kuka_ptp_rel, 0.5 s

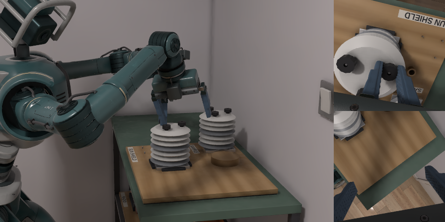R joints 106 74 -76 109 -77 93 154, 435 -325 241, 33 22 -92, 87 -46 20, 110. L joints 96 3 -78 79 94 -103 -107, 439 -58 153, 0 0 -100, 8 100 0, 22. Torso joints 322. Base. Camera 77 -1545 582, 24 94 -25, 97 -24 0

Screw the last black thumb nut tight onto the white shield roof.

L: PTP_REL {A1 0.23, A2 0.10, A3 -0.26, A4 0.07, A5 0.22, A6 0.19, A7 -13.54}
L: GRIP(12.1)
